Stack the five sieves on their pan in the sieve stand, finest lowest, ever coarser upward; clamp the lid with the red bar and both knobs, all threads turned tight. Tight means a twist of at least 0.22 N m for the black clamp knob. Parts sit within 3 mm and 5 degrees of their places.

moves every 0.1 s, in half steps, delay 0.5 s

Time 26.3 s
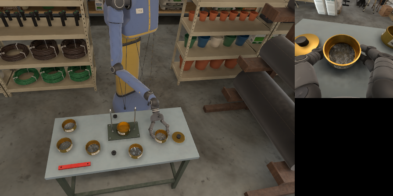C546 R551823464522555420404500473097t500435677i515555678m485554678e449782613

R436466566500504500500e434514544
R429474571500504500500e429512550
R424482574498504501500e425508554
R423484572498504501500e423506555
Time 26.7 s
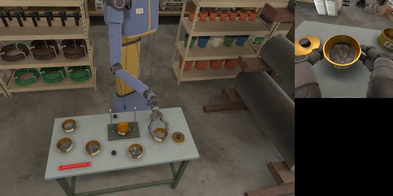C546 R547816468522555420404500474097t500435677i515554678m485554678e444784615

R420486569500506500500e422502553
R414482565500506500500e422498553
R413476556498506501500e423494550
R408474550498506501500e424490546
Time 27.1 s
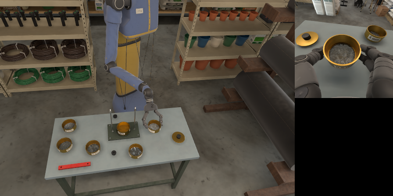C546 R532811483520555419403500476097t500435677i515554678m485554678e428786626

R405472536500508500500e428486540
R402468520500508500500e433482531
R408472496498510501500e445482518
R415482476498510501500e458486504
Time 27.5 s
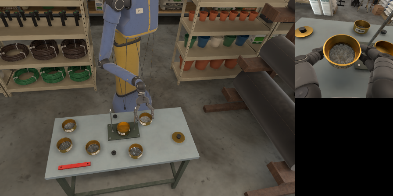C546 R514807496517555418402500479097t500435677i515554678m485554678e410786638

R426494454501510502500e477490490
R441502444501510502500e494494481
R457506440498510501500e505496474
R470508445498508501500e511500474
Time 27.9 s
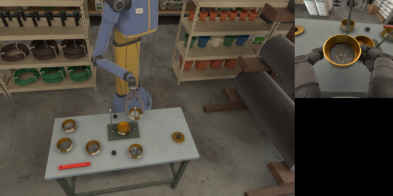C546 R493802501513555417401500485097t500435677i515554678m485554678e396782645

R482510455500504500500e514500475
R491510462e513500480
R497508475e513500484
R500504485e508502488
